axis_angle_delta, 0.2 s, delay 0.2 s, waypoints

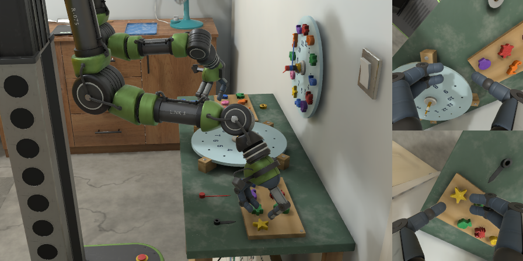R 489 -411 50, 5 -5 -100, -63 77 -7, 39, tips 0 -28 129, 12 27 130, -12 27 130. L 433 173 89, 1 -2 -100, 69 72 0, 46, tips 0 32 129, 12 -31 131, -12 -31 131. Base. Camera 277 -1315 728, 6 89 -44, 100 -7 -1

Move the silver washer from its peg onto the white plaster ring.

right position: 0.0 0.0 0.0; rotation: -0.10 -0.98 -0.18 0.2; gripper: 3.9; thumb: 0.0 0.0 0.0; index: 0.0 0.0 0.0; middle: 0.0 0.0 0.0
left position: -3.6 9.8 -2.0; rotation: 0.05 0.06 1.00 15.7; gripper: 4.7; thumb: 0.0 0.1 0.0; index: 0.0 0.0 0.0; middle: 0.0 0.0 0.0
base: 0.0 0.0 0.0
